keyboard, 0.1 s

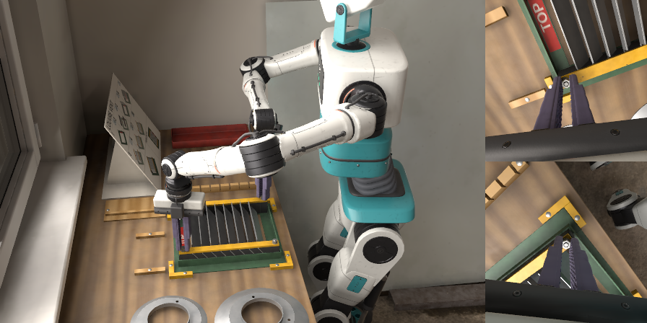R 55 1067 1560, 0 100 0, 77 0 -64, 12. L -171 1067 1316, 0 100 0, 99 0 -11, 12. Base. Camera 1135, 0 52 85, 100 1 0

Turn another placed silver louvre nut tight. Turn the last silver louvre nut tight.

R> e12 x12 L> e13 x12
